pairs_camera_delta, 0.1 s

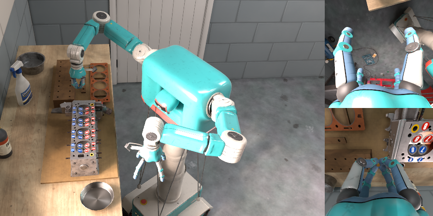R -444 -117 1911, -8 74 67, -60 50 -63, 4, tips 0 -10 122, 8 0 123, 0 8 123, -10 0 123. L -48 232 1412, -8 73 68, -66 -55 51, 126, tips 0 73 123, 73 0 123, 0 -73 123, -73 0 123. Base. Camera 1441, 8 -73 -68

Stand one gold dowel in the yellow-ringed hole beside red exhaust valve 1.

R: position x=+17 y=+42 z=-43 rotation rx=-0.1 ry=+0.1 rz=+0.0 grip=-4 thumb thumb_x=+0 thumb_y=+12 thumb_z=-7 index index_x=-20 index_y=+0 index_z=-13 middle middle_x=+0 middle_y=-19 middle_z=-13 ring ring_x=+20 ring_y=+0 ring_z=-12 | L: position x=+0 y=+0 z=+0 | base forward=+0 left=+0 turn_left=+0.0
